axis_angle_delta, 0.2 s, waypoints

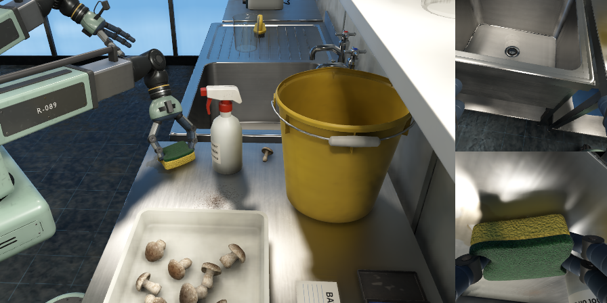R 530 -142 926, -9 -50 -86, 98 -18 -1, 67, tips 0 -48 145, 12 37 146, -12 37 146. L 611 236 1103, 55 -51 -66, -63 -77 7, 126, tips 0 75 145, 12 -74 147, -12 -74 147. Camera 22 -968 1535, 54 65 -54, 76 -65 -3

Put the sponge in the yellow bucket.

right position: -1.9 -1.8 -0.2; rotation: 0.53 -0.80 0.30 0.3; gripper: 5.2; thumb: 0.0 0.6 0.0; index: 0.0 -0.3 0.0; middle: 0.0 -0.3 0.0
left position: 0.0 0.0 0.0
